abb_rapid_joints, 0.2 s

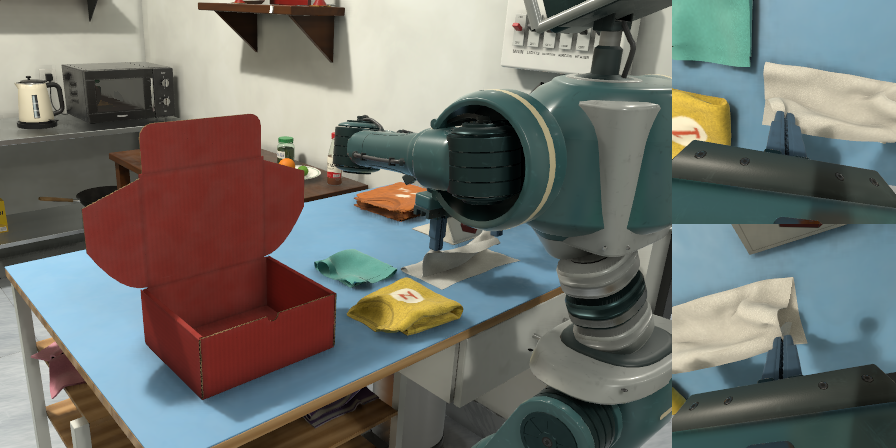R joints 84 66 -102 107 -95 77 -138, 401 -322 69, -8 1 -100, -1 -100 -1, 2. L joints 82 -7 -99 76 84 -81 80, 409 -116 79, 1 1 -100, -5 -100 -1, 2. Torso joints 409. Base. Camera -428 869 570, 72 -60 -33, -63 -78 3
T_ROB_R: MoveAbsJ [83.6,65.9,-102.1,107.1,-94.5,76.8,-137.7], vmax, fine, tool0;
T_ROB_R: g_MoveTo 2.0;
T_ROB_L: MoveAbsJ [82.3,-6.7,-99.2,75.5,83.9,-80.6,80.3], vmax, fine, tool0;
T_ROB_L: g_MoveTo 2.0;
Set_torso [409.1];
Set_base [0.0,0.0,0.0];

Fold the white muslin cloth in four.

T_ROB_R: MoveAbsJ [82.5,66.3,-104.0,108.2,-96.8,73.9,-136.7], vmax, fine, tool0;
T_ROB_R: g_MoveTo 4.9;
T_ROB_L: MoveAbsJ [80.4,-7.0,-100.7,76.2,82.3,-78.9,82.5], vmax, fine, tool0;
T_ROB_L: g_MoveTo 4.0;
Set_torso [411.5];
Set_base [-0.1,0.0,0.0];
